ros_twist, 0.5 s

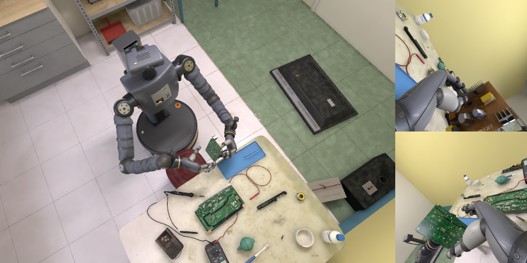R 586 -57 940, 2 94 -34, 100 -2 0, 96, tips 15 -12 123, 21 105 124, 4 106 125, -12 107 122, -28 104 103. L 624 16 922, 0 -94 34, -100 0 0, 5, tips 16 -36 123, 24 -56 125, 7 -56 125, -10 -43 56, -22 -41 51. Base. Camera 847 -287 2137, -31 22 -93, 65 76 -4

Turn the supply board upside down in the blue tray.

right_twist: {linear: {x: -0.001, y: 0.083, z: -0.028}, angular: {x: 0.07, y: -0.04, z: -0.22}}
right_gripper: {position: 0.096}
right_thumb: {thumb_x: 0.000, thumb_y: 0.000, thumb_z: 0.000}
right_index: {index_x: 0.000, index_y: 0.000, index_z: 0.000}
right_middle: {middle_x: 0.000, middle_y: 0.000, middle_z: 0.000}
right_ring: {ring_x: 0.000, ring_y: 0.000, ring_z: 0.000}
right_little: {little_x: 0.000, little_y: 0.000, little_z: 0.000}
left_twist: {linear: {x: 0.000, y: 0.000, z: 0.000}, angular: {x: 0.00, y: 0.00, z: 0.00}}
left_gripper: {position: 0.000}
left_thumb: {thumb_x: 0.000, thumb_y: 0.000, thumb_z: 0.000}
left_index: {index_x: 0.000, index_y: 0.000, index_z: 0.000}
left_middle: {middle_x: 0.000, middle_y: 0.000, middle_z: 0.003}
left_ring: {ring_x: 0.000, ring_y: 0.000, ring_z: 0.000}
left_little: {little_x: 0.000, little_y: 0.000, little_z: 0.000}
cmd_vel: {linear: {x: 0.000, y: 0.000}, angular: {z: 0.000}}
